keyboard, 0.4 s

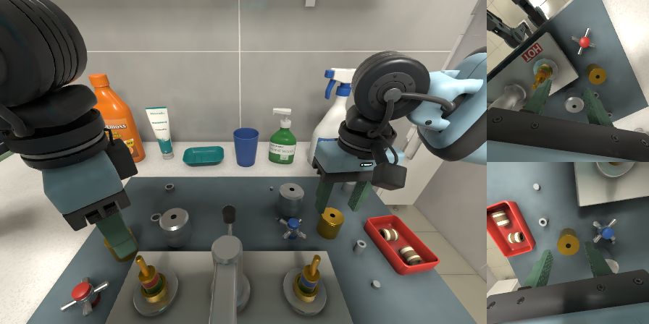R 171 272 253, 0 100 0, -100 0 -8, 54. L -163 221 162, 0 100 0, -66 0 75, 54. Base. Camera 360, 0 58 82, 100 0 0

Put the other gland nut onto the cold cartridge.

L> a21 f18 w18 q16
